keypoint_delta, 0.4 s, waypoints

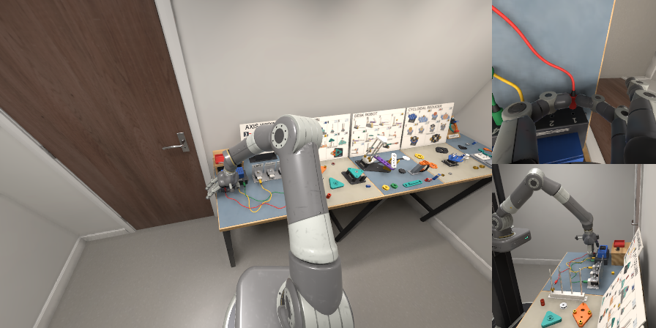R -122 784 563, -21 98 1, -95 -21 -21, 5, tips 0 -17 157, 30 99 175, 0 12 160, -30 99 175. Camera 1654, 0 71 71, 100 0 0

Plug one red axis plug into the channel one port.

R499499503495499497505501499t500515491i500500500m500478486r500500500
